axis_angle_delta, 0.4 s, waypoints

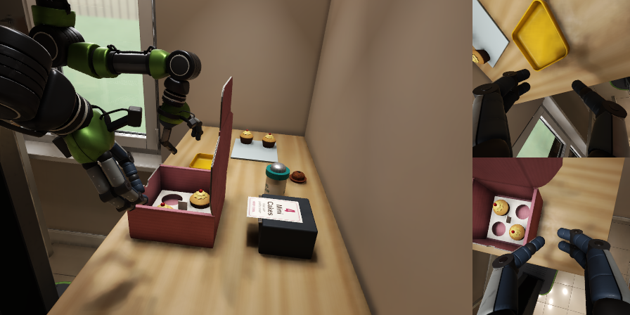R 443 -100 163, 42 22 -88, 41 -91 -3, 20, tips 0 -19 145, 12 18 147, -12 18 147. L 368 290 96, 9 44 -90, -54 -73 -41, 66, tips 0 42 145, 12 -41 146, -12 -41 146. Base. Camera 672 -443 418, -17 89 -42, 97 22 8

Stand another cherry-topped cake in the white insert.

right position: -0.1 0.0 0.0; rotation: -0.31 0.69 -0.65 0.5; gripper: 1.9; thumb: 0.0 0.0 0.0; index: 0.0 0.0 0.0; middle: 0.0 -0.1 0.0
left position: 2.5 2.6 -1.0; rotation: 0.40 0.17 -0.90 20.1; gripper: 6.6; thumb: 0.0 0.0 0.0; index: 0.0 0.0 0.0; middle: 0.0 0.0 0.0
base: 0.0 0.1 0.0
